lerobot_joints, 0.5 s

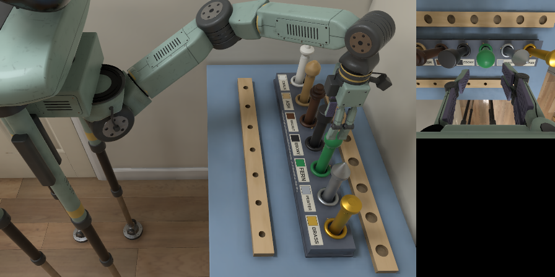R joints -33 115 79 71 68 107 -44, 783 -65 249, 0 0 -100, 0 -100 0, 61. Torso joints 619. Base. Camera 475 -631 901, 1 62 -78, 100 -1 0
{"j1.pos": -33.3, "j2.pos": 115.2, "j3.pos": 79.3, "j4.pos": 71.5, "j5.pos": 68.4, "j6.pos": 107.0, "j7.pos": -43.9, "grip.pos": 51, "t1.pos": 618.5, "forward.pos": 0.0, "left.pos": 0.0, "turn_left.pos": 0.0}

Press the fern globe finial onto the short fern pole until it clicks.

{"j1.pos": -44.6, "j2.pos": 118.1, "j3.pos": 70.7, "j4.pos": 90.0, "j5.pos": 60.3, "j6.pos": 106.8, "j7.pos": -54.8, "grip.pos": 75, "t1.pos": 618.5, "forward.pos": 0.1, "left.pos": 0.0, "turn_left.pos": 0.0}
